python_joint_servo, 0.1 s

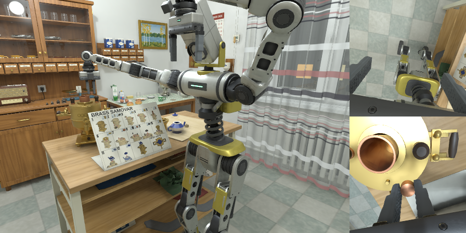R joints 120 73 -103 50 86 -108 73, 388 -632 335, 0 0 -100, -99 13 0, 21. L joints 157 34 -111 95 145 -106 59, 308 148 528, 0 0 -100, 0 -100 0, 110. Torso joints 475. Base. Camera 753 666 524, -59 -76 -27, -79 61 -1
right.servo_j([2.098, 1.271, -1.798, 0.874, 1.509, -1.880, 1.274])
right.gripper.move(0.021)
left.servo_j([2.746, 0.597, -1.939, 1.663, 2.539, -1.848, 1.021])
left.gripper.move(0.110)
torso.move(0.475)
base.move(0.000, 0.000, 0.000)

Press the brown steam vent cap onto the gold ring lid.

right.servo_j([2.100, 1.274, -1.797, 0.878, 1.508, -1.881, 1.275])
right.gripper.move(0.000)
left.servo_j([2.748, 0.597, -1.938, 1.666, 2.539, -1.848, 1.023])
base.move(0.024, 0.000, 0.000)
